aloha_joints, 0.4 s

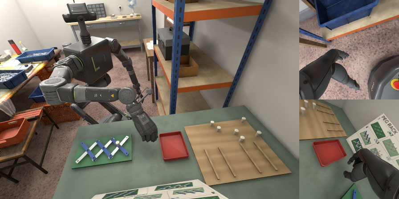R joints 107 47 -106 72 69 -62 58, 652 -377 941, 0 0 -100, 90 -43 0, 14, tips 15 27 124, 15 68 126, 6 44 74, -10 40 66, -22 39 60. L joints -1 42 -61 48 56 -7 65, 102 401 347, -26 -48 -84, -57 -62 54, 96, tips 15 12 123, 21 -106 124, 4 -106 125, -13 -107 122, -28 -104 102. Torso joints 239. Base. Camera 829 -694 1472, -35 68 -65, 91 41 -6
[-0.026, 0.731, -1.068, 0.832, 0.979, -0.121, 1.131, 1.00, 0.015, 0.012, 0.123, 0.021, -0.106, 0.124, 0.004, -0.106, 0.125, -0.013, -0.107, 0.122, -0.028, -0.104, 0.102, 1.860, 0.823, -1.854, 1.264, 1.201, -1.090, 1.013, 0.15, 0.015, 0.027, 0.124, 0.015, 0.068, 0.126, 0.006, 0.044, 0.074, -0.010, 0.040, 0.066, -0.022, 0.039, 0.060, 0.239, 0.000, 0.000, 0.000]

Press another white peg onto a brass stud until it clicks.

[-0.024, 0.730, -1.074, 0.829, 0.984, -0.116, 1.130, 1.00, 0.015, 0.012, 0.123, 0.021, -0.106, 0.124, 0.004, -0.106, 0.125, -0.013, -0.107, 0.122, -0.028, -0.104, 0.102, 1.863, 0.823, -1.854, 1.269, 1.199, -1.094, 1.016, 0.15, 0.015, 0.027, 0.124, 0.015, 0.067, 0.126, 0.006, 0.044, 0.074, -0.010, 0.040, 0.066, -0.021, 0.039, 0.059, 0.239, 0.075, -0.047, 0.220]
